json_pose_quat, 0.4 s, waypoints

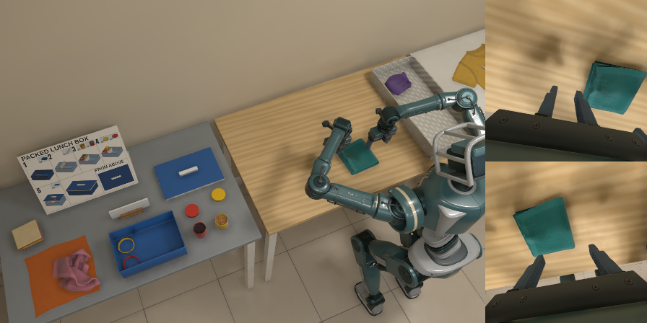R 413 56 933, 0 0 -100, 1 -100 0, 84. L 452 252 913, 0 0 -100, 1 -100 0, 33. Base. Camera -412 1029 2601, 49 -19 -85, -38 -93 -1
{"right": {"position": [0.413, 0.056, 0.933], "rotation": [0.000, -1.000, -0.003, -0.001], "gripper": 0.084}, "left": {"position": [0.452, 0.252, 0.913], "rotation": [0.000, -1.000, -0.006, 0.002], "gripper": 0.033}, "base": [0.000, 0.000, 0.000]}

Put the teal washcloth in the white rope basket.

{"right": {"position": [0.447, 0.093, 0.865], "rotation": [0.000, -1.000, -0.027, 0.001], "gripper": 0.077}, "left": {"rotation": [0.000, -1.000, -0.005, 0.002]}}
